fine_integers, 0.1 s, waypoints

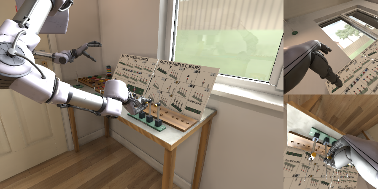R 347 -317 126, 95 29 -4, -14 31 -94, 8, tips 15 34 124, 21 57 125, 5 57 125, -12 42 58, -28 39 52. L 289 257 298, 92 -15 -37, -34 20 -92, 96, tips 15 12 123, 26 -105 124, 5 -106 125, -16 -106 122, -40 -102 103. Base. Camera -16 -919 434, 46 81 -35, 87 -49 1
34724,-31740,12623,-11460,12030,-7088,818,1509,3420,12408,2136,5738,12491,500,5738,12524,-1166,4198,5756,-2754,3930,5210,28852,25684,29846,-12423,16918,-10113,9600,1503,1200,12308,2592,-10546,12442,500,-10623,12529,-1612,-10635,12168,-3973,-10205,10317,0,0,0

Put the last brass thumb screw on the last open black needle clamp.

35171,-31762,12623,-11366,12086,-7076,0,1512,4086,12197,2136,5558,12429,500,5253,12328,-1178,4189,5774,-2775,3922,5217,28838,25706,29787,-12440,16933,-10104,9600,1500,1194,12310,2592,-10540,12445,500,-10616,12531,-1612,-10633,12168,-3972,-10201,10319,-8,-16,-2
